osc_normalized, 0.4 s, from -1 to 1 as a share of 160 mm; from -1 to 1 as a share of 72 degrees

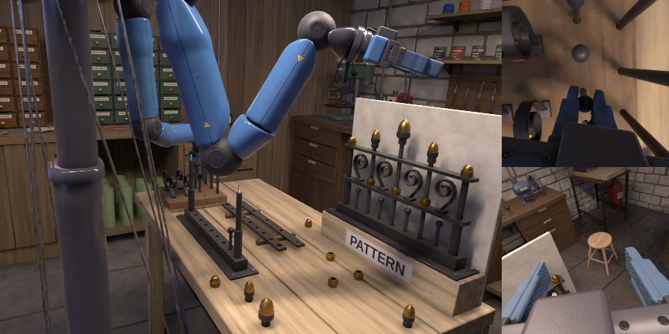R 491 -495 578, 79 -54 -29, -57 -82 0, 94. L 381 485 99, 8 31 -95, 97 -25 0, 18. Base. Camera -166 -1034 573, 45 86 -25, 89 -45 3

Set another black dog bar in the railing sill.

[0.000, 0.000, 0.000, 0.000, 0.000, 0.000, -1.00, -0.010, -0.025, 0.275, 0.001, 0.000, -0.007, 1.00, 0.000, 0.000, 0.000]
